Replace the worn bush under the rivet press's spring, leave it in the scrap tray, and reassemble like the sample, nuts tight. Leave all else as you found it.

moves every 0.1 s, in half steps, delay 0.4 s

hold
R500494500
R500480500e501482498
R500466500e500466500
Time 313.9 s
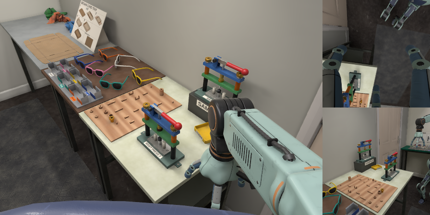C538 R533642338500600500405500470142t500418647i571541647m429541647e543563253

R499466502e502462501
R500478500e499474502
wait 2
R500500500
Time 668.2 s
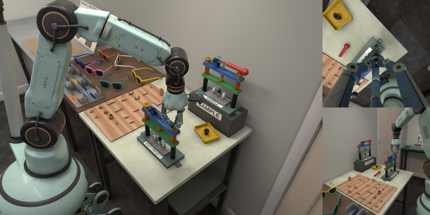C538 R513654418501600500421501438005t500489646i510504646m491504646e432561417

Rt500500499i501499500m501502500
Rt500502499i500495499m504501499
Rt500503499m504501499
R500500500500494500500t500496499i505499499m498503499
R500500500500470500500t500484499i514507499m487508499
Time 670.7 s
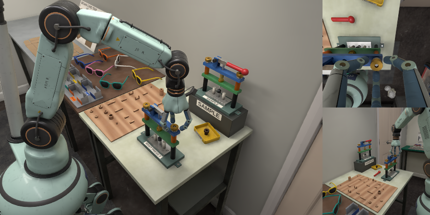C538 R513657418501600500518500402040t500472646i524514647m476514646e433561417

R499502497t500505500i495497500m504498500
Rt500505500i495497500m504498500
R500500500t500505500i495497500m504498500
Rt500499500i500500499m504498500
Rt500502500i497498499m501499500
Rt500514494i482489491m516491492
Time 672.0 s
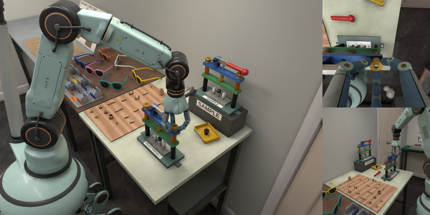C538 R513658418501600500518500402024t500480646i517510647m483510646e433561417

R500498500500522500500t500525486i468482477m528482479
R500498500500526500500t500528484i465481474m531480476
R501498498500528500500t500530481i462480469m533478472
R501498498500530500500t500531480i460479467m534477470
R500498500500530500500t500532480i460480467
R500498500500530500500
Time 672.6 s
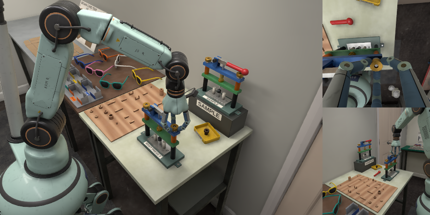C538 R513658418501600500506500400024t500480646i518509647m484511646e433561417

R501498498500522500500
R501498498500514500500i459481467m533475470
R501498498500512500500
R501498498500512500500
R501498498500512500500
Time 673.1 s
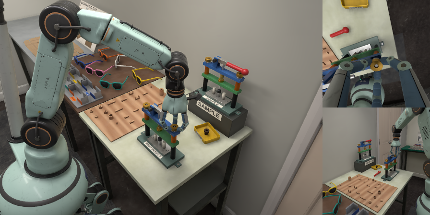C538 R513658418501600501479501402023t500480646i519508646m485512645e433561417

R501498498500510500500
R501498498500510500500i458482467m532474470
R501498498500512500500
R501498498499512502500
R501498498499512502500
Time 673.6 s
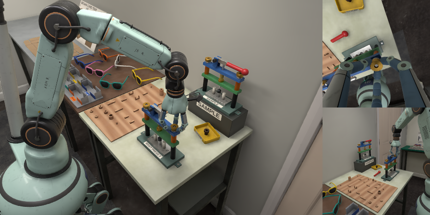C538 R513658418501600501470501405023t500480646i519508646m485512645e432561417

R501498498500512500500
R501498498500512500500
R501498498500510500500t501531480i458483467m531473470
R500500500500500500500
R500500500500496500500
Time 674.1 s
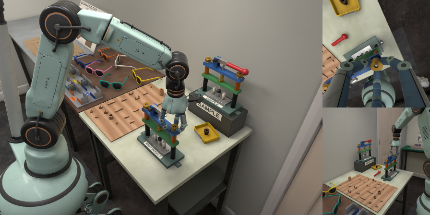C538 R513658418500600500462500408023t500480646i519508646m485511645e433561417

hold
hold
hold
Rt501527484i462484472m529476475
Rt500512495i482493492m513489493
